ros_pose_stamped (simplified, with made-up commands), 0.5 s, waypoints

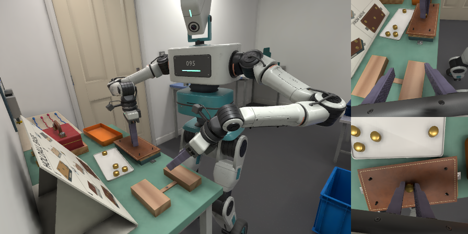R 387 -176 866, 1 0 -100, -44 -90 0, 23. L 433 126 902, 12 -70 -71, -99 -17 0, 76. Base. Camera 873 517 1281, -71 -62 -34, -64 77 -7
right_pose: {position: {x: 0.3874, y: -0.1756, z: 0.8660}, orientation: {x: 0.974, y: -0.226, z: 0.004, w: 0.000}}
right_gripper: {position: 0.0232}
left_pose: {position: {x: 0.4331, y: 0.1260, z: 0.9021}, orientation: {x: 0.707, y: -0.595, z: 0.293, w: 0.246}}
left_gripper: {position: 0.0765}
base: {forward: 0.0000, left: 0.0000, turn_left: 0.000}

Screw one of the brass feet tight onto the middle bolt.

right_pose: {position: {x: 0.3881, y: -0.1735, z: 0.8657}, orientation: {x: 0.928, y: -0.372, z: 0.002, w: -0.001}}
right_gripper: {position: 0.0132}
left_pose: {position: {x: 0.4332, y: 0.1260, z: 0.9019}, orientation: {x: 0.707, y: -0.595, z: 0.293, w: 0.246}}
base: {forward: 0.0000, left: 0.0001, turn_left: 0.000}
